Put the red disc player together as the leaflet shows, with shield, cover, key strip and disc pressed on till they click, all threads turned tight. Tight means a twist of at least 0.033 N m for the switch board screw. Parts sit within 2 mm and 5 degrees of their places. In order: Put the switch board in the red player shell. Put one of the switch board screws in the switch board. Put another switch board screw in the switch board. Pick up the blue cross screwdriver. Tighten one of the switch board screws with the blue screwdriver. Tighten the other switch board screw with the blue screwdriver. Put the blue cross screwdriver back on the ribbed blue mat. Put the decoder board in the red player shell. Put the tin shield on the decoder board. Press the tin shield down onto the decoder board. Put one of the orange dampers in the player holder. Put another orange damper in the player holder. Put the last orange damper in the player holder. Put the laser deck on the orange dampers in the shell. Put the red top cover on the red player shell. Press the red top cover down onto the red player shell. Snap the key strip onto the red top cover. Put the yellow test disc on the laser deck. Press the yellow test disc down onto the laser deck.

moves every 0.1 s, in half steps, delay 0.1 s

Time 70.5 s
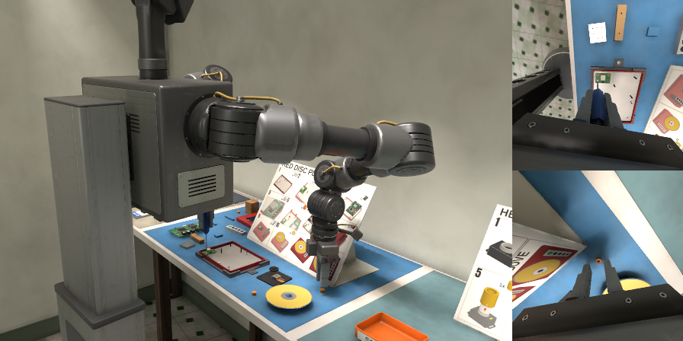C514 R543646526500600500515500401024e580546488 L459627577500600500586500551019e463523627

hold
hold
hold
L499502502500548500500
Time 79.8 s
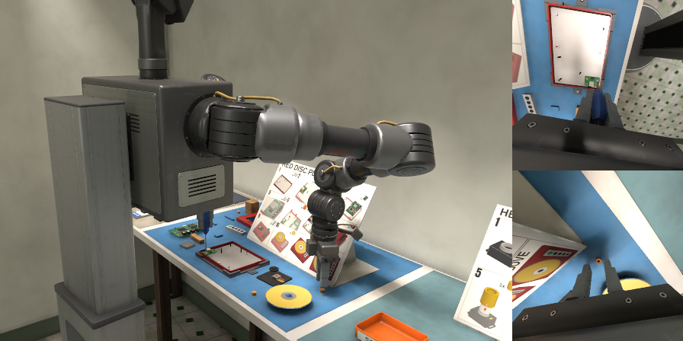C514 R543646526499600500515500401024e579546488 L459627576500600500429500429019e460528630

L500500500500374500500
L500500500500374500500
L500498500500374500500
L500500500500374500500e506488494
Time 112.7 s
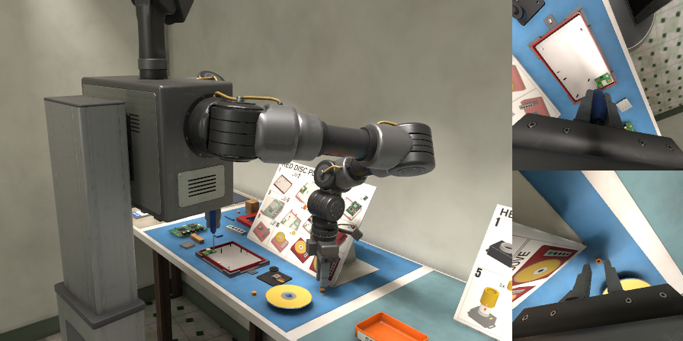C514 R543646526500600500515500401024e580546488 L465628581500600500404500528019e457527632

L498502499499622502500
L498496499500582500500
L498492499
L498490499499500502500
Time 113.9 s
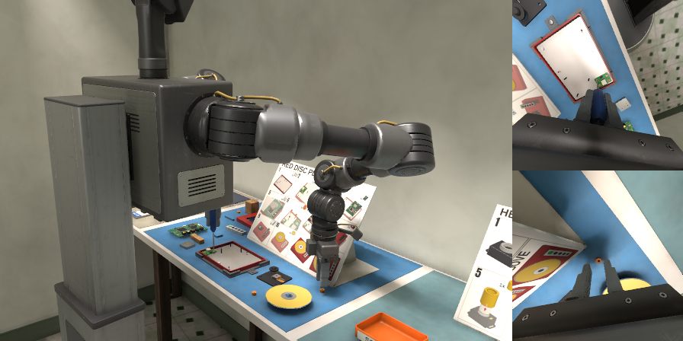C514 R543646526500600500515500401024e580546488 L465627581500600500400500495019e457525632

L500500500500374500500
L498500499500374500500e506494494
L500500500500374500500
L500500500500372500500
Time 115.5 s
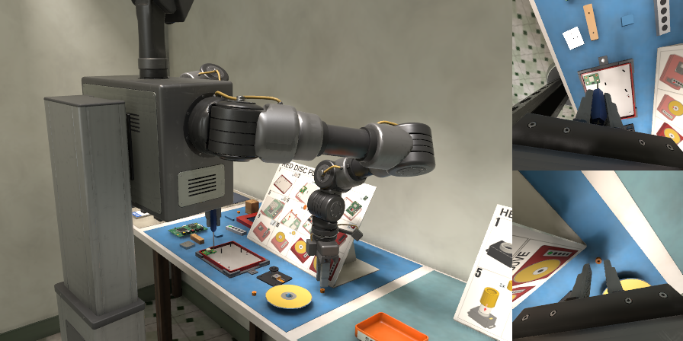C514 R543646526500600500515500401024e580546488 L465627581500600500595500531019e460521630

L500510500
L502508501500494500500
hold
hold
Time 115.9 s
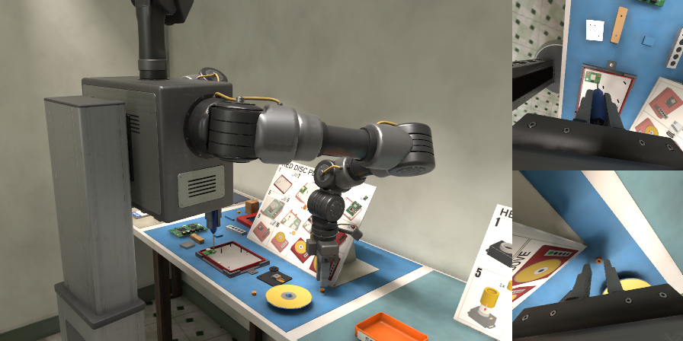C514 R543646526500600500515500401024e580547488 L465628581500600500579500562019e459524631

hold
L500502500500548500500
L500502500500596500500
L500502500500626500500
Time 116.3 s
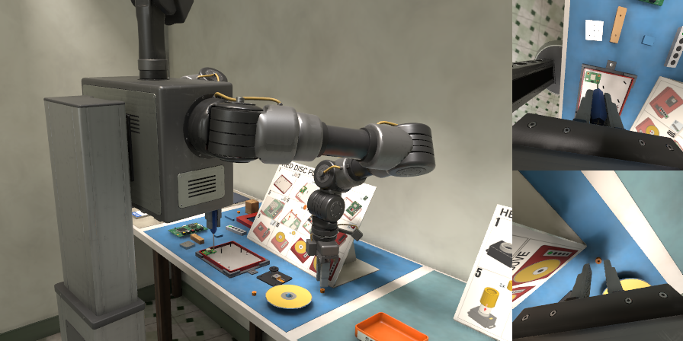C514 R543646526500600500515500401024e580547488 L465628581500600500584500555019e459524631

L500502500500632500500e494510506
L500502500500632500500e499506502
L500502500500632500500
L500502500500630500500
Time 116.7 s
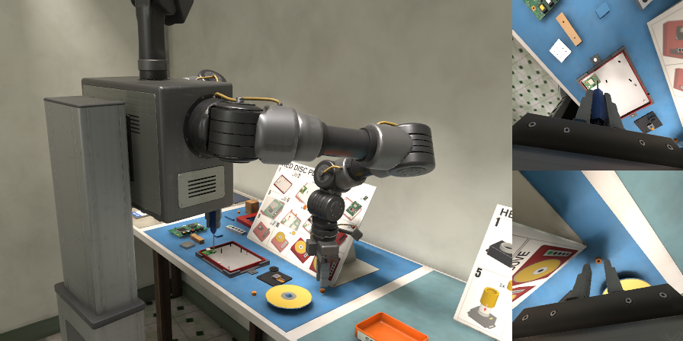C514 R543646526500600500515500401024e580547488 L465628581500600500596500472019e458526632

L500502500500628500500e495508504
L500502500500628500500
L500502500500628500500e500502500
L500502500500630500500
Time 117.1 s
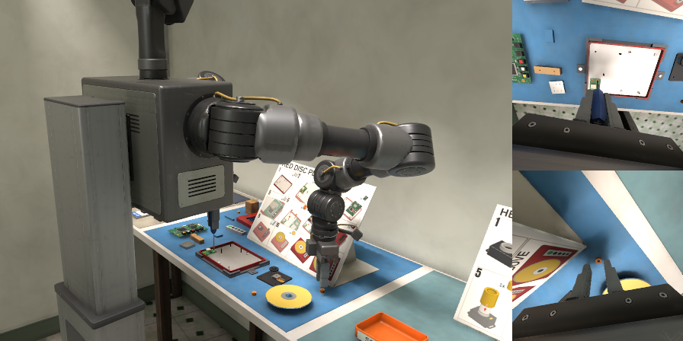C514 R543646526500600500515500401024e580546488 L465628581500600501531501405019e458527632

L500502500500630500500
L500502500500630500500e495508504
L500502500499628502500
L500502500499628502500
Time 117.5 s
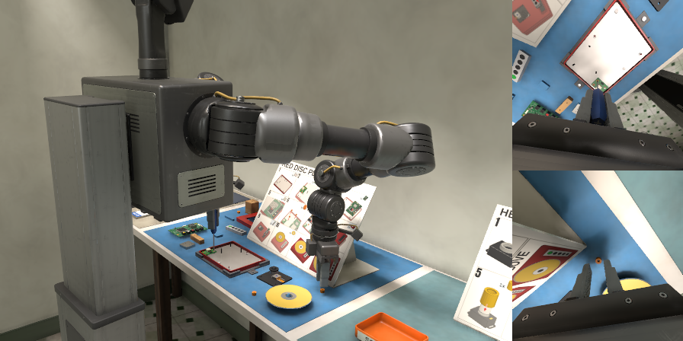C514 R543646526500600500515500401024e580546488 L465628581500600501446501416019e457528632

L498502499500628500500e495504504
L498502499498628499500
L498502499499628502500
L500502500499628502500
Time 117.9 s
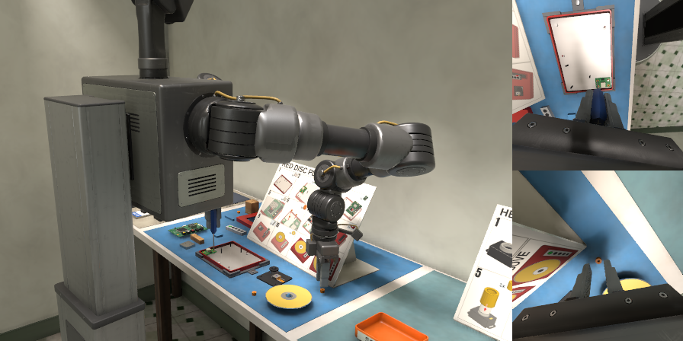C514 R543646526500600500515500401024e580546488 L465628581500600500401501487019e456529633

L498502499499628502500e499506502
L498502499499630502500
L498502499500622500500
L498496499499580502500
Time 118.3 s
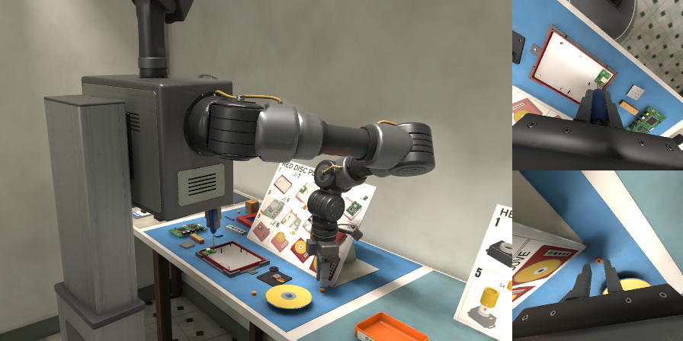C514 R543646526500600500515500401024e579546488 L465628581500600500426500567019e456530634

L500490500
L500490500499498502500
L500494500500476500500e501490498
L498498499500438500500
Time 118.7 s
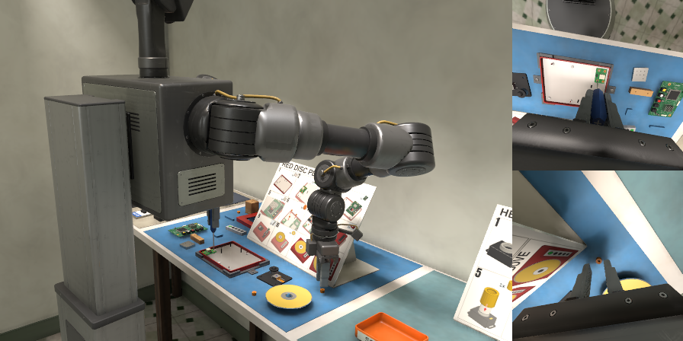C514 R543646526500600500515500401024e579546488 L465627581500600500443500582019e456529634

L498500499500400500500e505492496
L500498500500378500500
L500500500501374498500
L501500498501374498500e504492498
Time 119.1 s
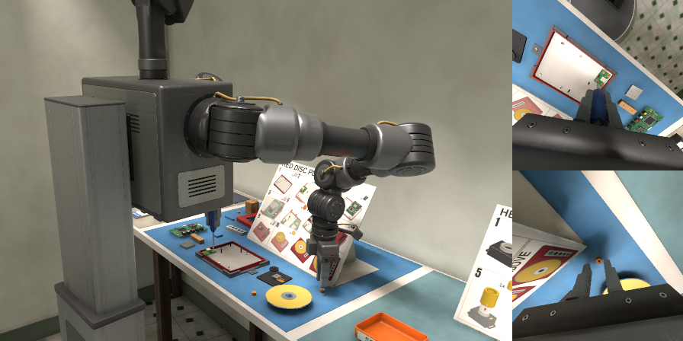C514 R543646526500600500515500401024e580546488 L465627581500600500404500528019e456528633

L501500498500374500500
L501498498500374500500
L500500500500374500500e500496500
L500500500501376498500
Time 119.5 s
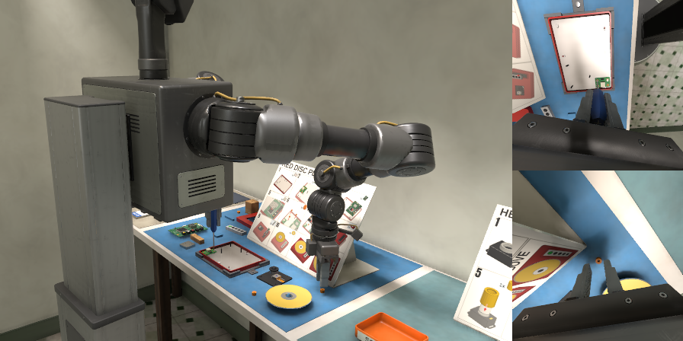C514 R543646526500600500515500401024e580547488 L465627581500600500411500455019e457527633

L499500502500376500500e505488496
L500498500500374500500
L500500500500372500500
L500502500500374500500
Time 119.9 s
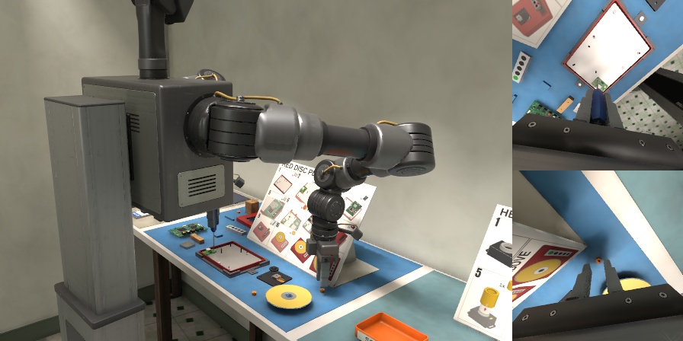C514 R543646526499600500515500401024e580546488 L465627581500600500485500401019e458525632

L499500502500374500500e501494498
L499498502500374500500
L500498500500374500500
L501498498500374500500e506492494
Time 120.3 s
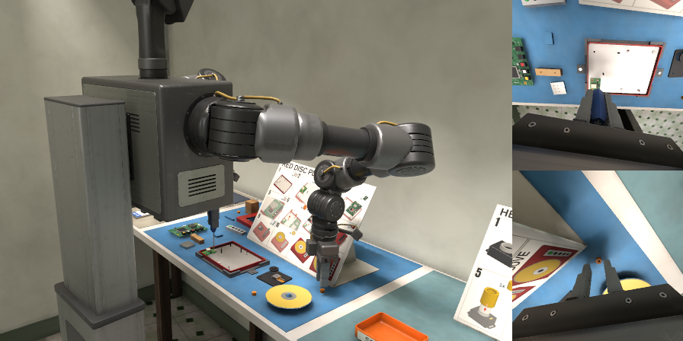C514 R543646526500600500515500401024e580547488 L465627581500600500556500417019e458524632

L500500500500374500500
L500500500500374500500
L499500502500374500500e501494498
L498502499500374500500
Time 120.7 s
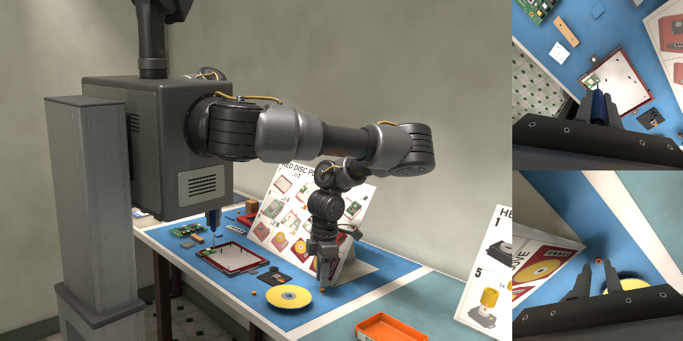C514 R543646526500600500515500401024e580547488 L465627581500600500600500498019e458523631

L498502499500382500500
L498506499500422500500
L500510500500464500500
hold
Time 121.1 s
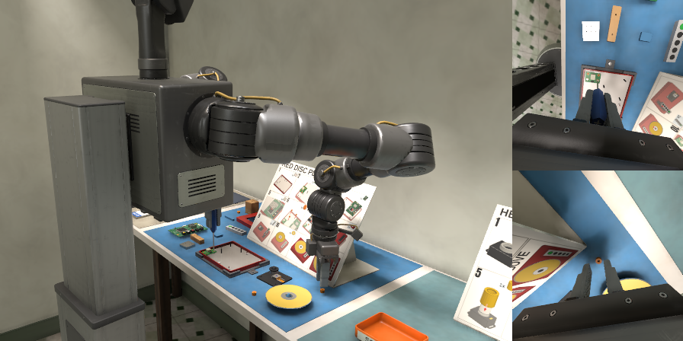C514 R543646526500600500515500401024e580547488 L465628581500600500580500560019e458524631

L500504500
hold
hold
L500502500500548500500e505498496
L500504500500596500500
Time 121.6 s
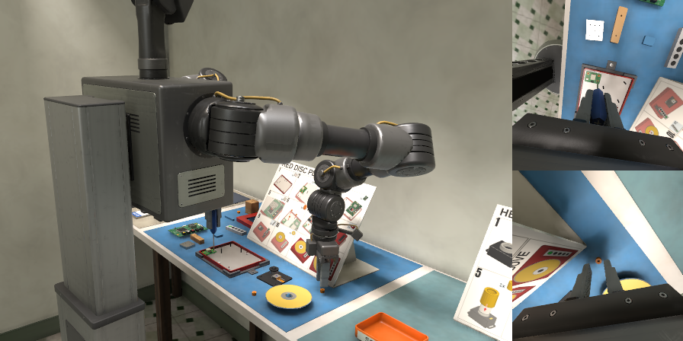C514 R543646526500600500515500401024e580546488 L465628581500600500580500560019e459524631

L500504500500628500500
L500504500500630500500
L500504500500630500500e500504500
L500504500500628500500
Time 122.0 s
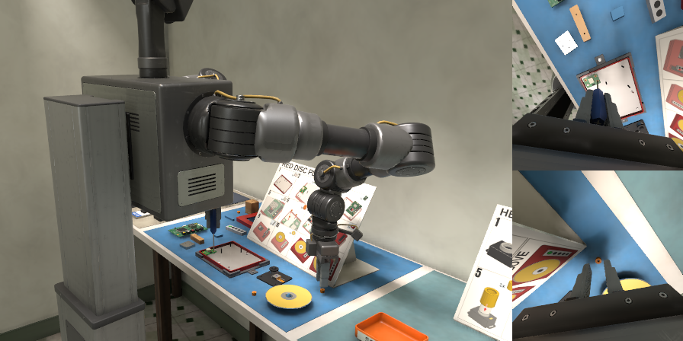C514 R543646526500600500515500401024e580546488 L465628581500600500598500482019e458525631

L500504500500628500500
L500504500500622500500
L500504500500596500500
L500504500500566500500
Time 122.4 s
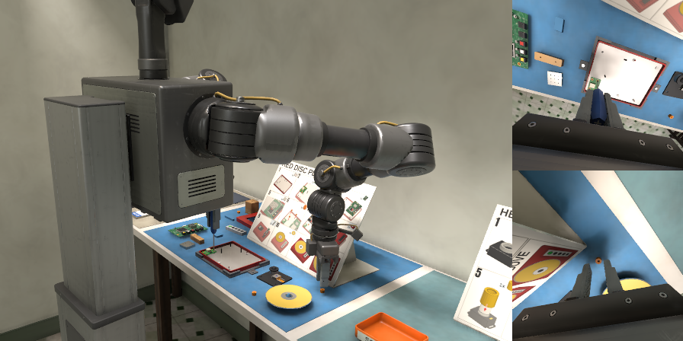C514 R543646526500600500515500401024e580547488 L465628581500600500553500415019e458526632

L500504500500548500500
L500504500500542500500e499500502
L500504500500542500500
L500504500500540500500
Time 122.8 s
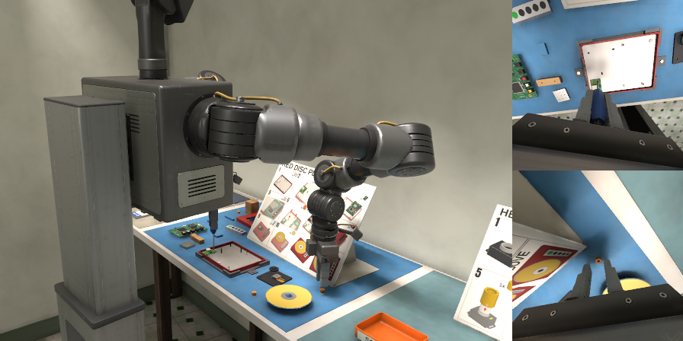C514 R543646526500600500515500401024e580547488 L465628581500600501526501403019e458526632

L500504500500532500500
L500504500497522501500
L500504500497516501500
L500500500500496500500
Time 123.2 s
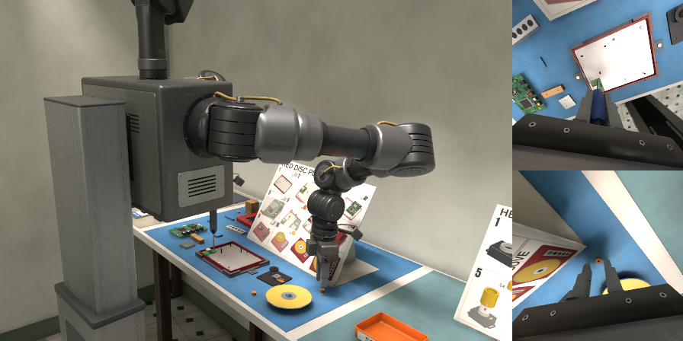C514 R543646526500600500515500401024e580547488 L465628581500600500503500400019e458526632

hold
hold
hold
hold
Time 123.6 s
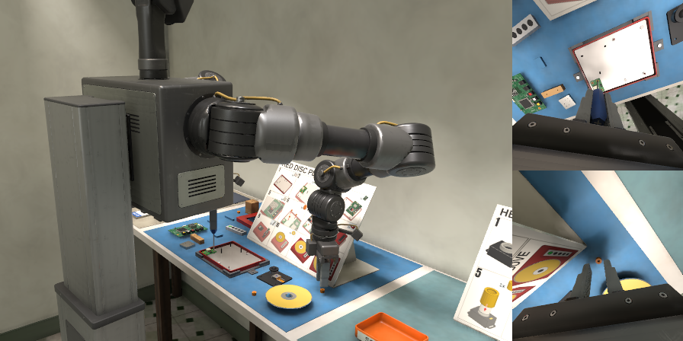C514 R543646526500600500515500401024e580547488 L465628581500600500506500400019e458526632

L500498500500496500500
L500494500500492500500
L500486500
L500480500
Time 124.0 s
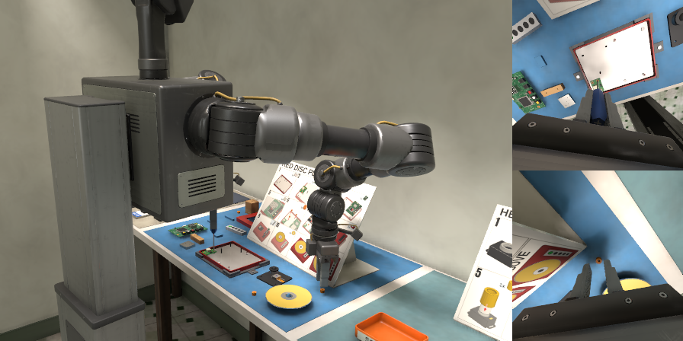C514 R543646526500600500515500401024e580547488 L465627581500600500510500400019e458525632

L500468504500498500500
L503458515
L513458549500492500500
L522468582500486500500
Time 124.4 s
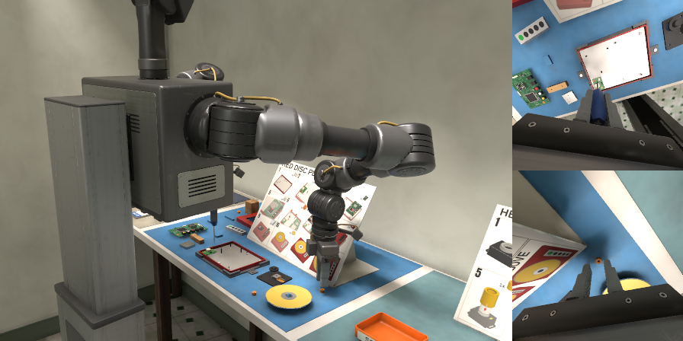C514 R543646526500600500515500401024e580547488 L466620585500600501512501401019e453518634

L527476606500482500500e410468545
L530478612500482500500e416470537
L532478613500482500500e426474529
L531478610501482498500
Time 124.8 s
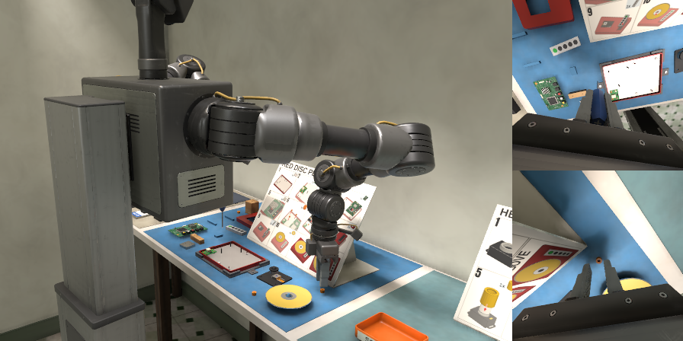C514 R543646526500600500515500401024e580547488 L472616606500600500524500403019e437512642

L531480610503482499500
L530482612502480501500
L531486615500480500500
L531490615501480498500
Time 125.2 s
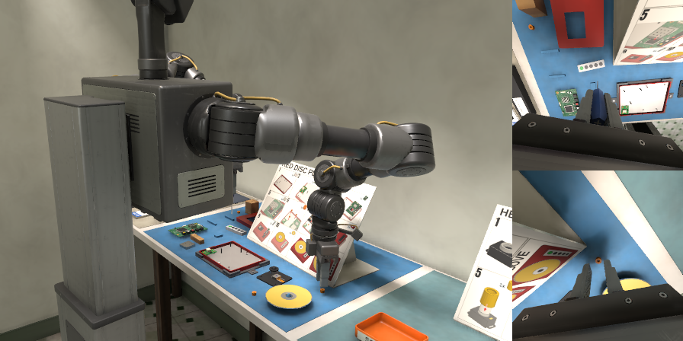C514 R543646526500600500515500401024e580547488 L479612628500600500536500407019e429511645

L531494615501482498500
L530496612503482499500
L530498612502482501500e522524499
L531502610502482501500e534526494
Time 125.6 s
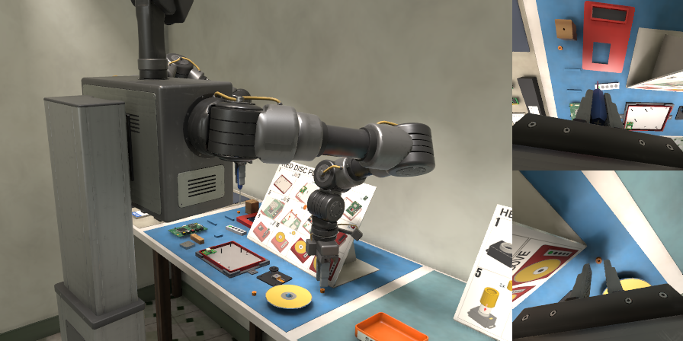C514 R543646526500600500515500401024e580547488 L485611650500600500548500412019e430514645

L532504613500480500500e548530489
L535504612501482498500e560540484
L532508609503482499500
L526514596502482501500
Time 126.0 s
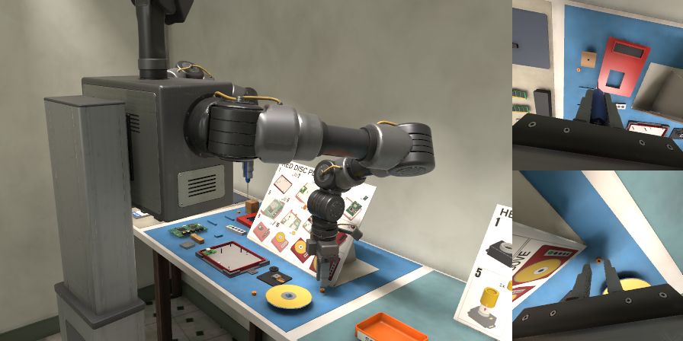C514 R543646526500600500515500401024e580546488 L491612672500600499559499419019e441521642

L519524564
L513532530503496499500
L505528507
hold
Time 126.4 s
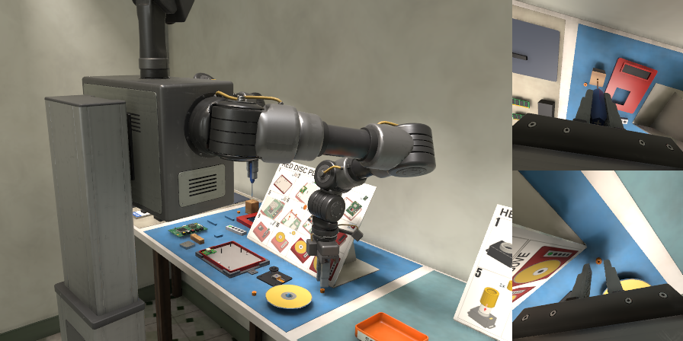C514 R543646526499600500515500401024e580546488 L494617680500600500563500422019e451530637

hold
hold
hold
hold
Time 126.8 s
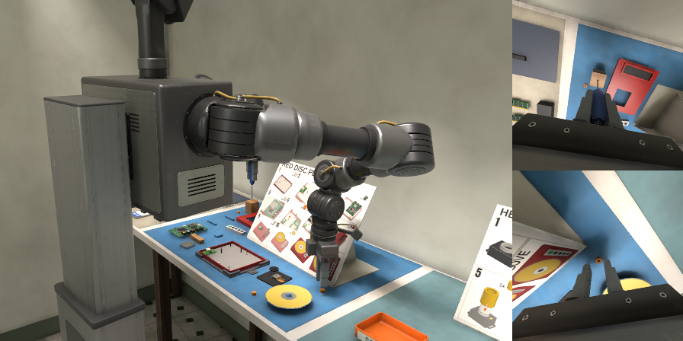C514 R543646526500600500515500401024e580546488 L494617681500600500563500422019e451530637

hold
L498500499
L500502500
L501506498
L501510498
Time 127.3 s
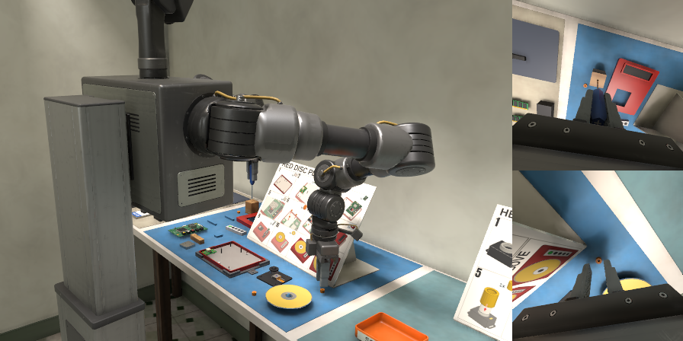C514 R543646526500600500515500401024e580546488 L494618681500600500563500422019e452530637

L500512500
L500512500
L498512499
L498508499
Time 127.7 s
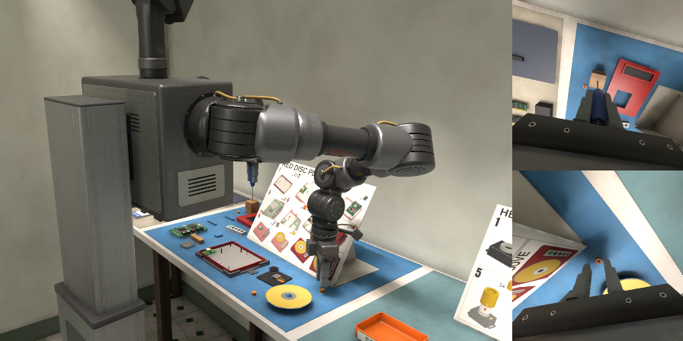C514 R543646526500600500515500401024e580546488 L494620680500600500563500422019e452532636

hold
hold
L500502500
L500518500
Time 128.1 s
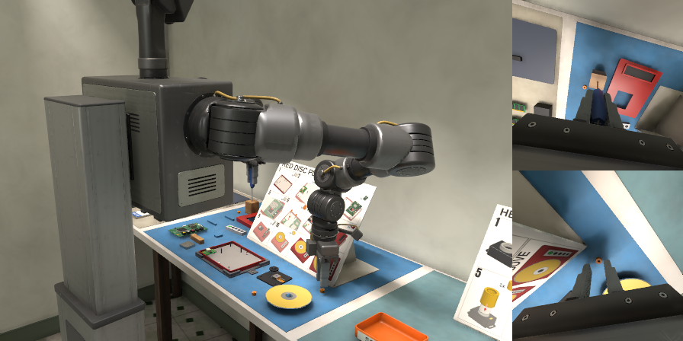C514 R543646526500600500515500401024e580546488 L494621680500600500563500422019e452532636

L500536500
L500546500
L500544500500500500521
L500528500
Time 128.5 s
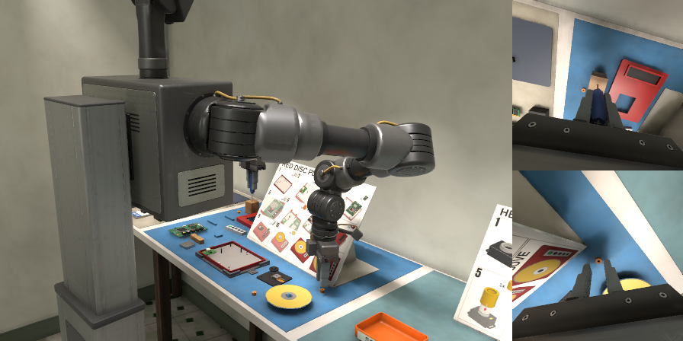C514 R543646526500600500515500401024e580546488 L494629680500600500563500422019e454539635

hold
hold
hold
hold
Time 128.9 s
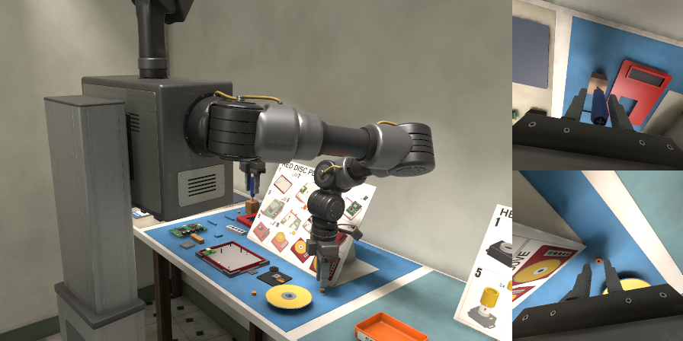C514 R543646526500600500515500401024e580546488 L494630680500600500563500422040e454540634

L500496500
L500478500
L500454500
L498424499
L494406494500504500496
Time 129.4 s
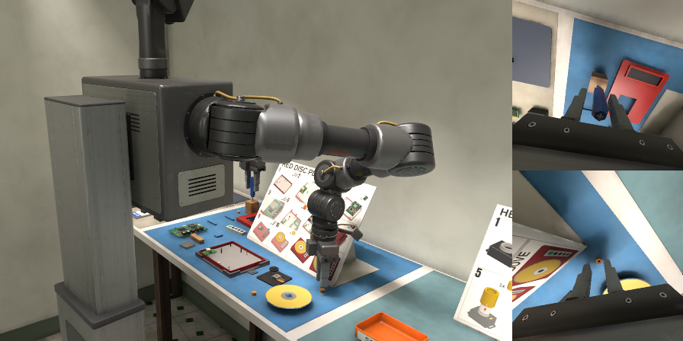C514 R543646526500600500515500401024e580546488 L494625681500600500563500422040e452533636

L475412479499518502500
L455436458499536502500
L433480440497556501500
L421516429498568499500
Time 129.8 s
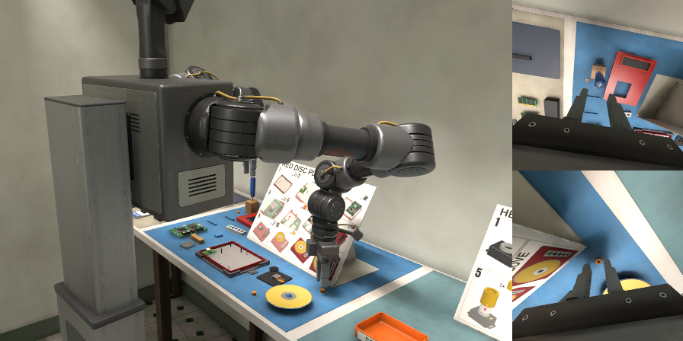C514 R543646526499600500515500401024e580546488 L490611677499600500554501416036e443521641

L414540425498572499500e385500535
L415542423498572499500e396514528
L415544423499572502500e410514520
L416544422499574502500e418520515
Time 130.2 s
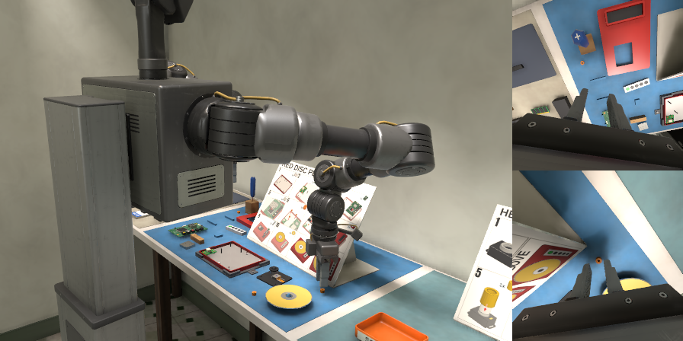C514 R543646526500600500515500401024e580547488 L472616661500600500503500400036e416519649

L415544423499572502500e417528512
L415544423497572501500e423534509
L414544425497570501500e425538505
L416544426497570501500e432538502
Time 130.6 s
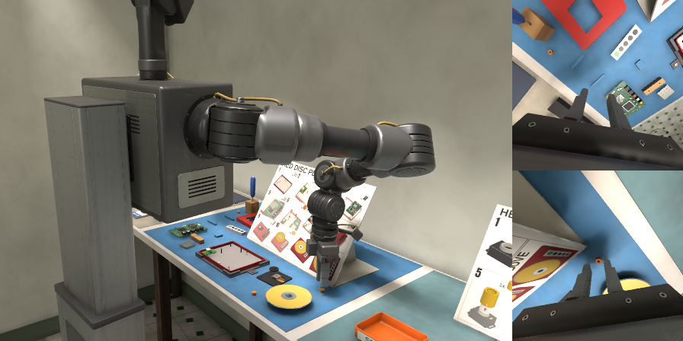C514 R543646526500600500515500401024e580546488 L455625647500600501455500411036e401525651

L427548435500562500500
L442552448500550500500
L465554468500528500500
L486546488
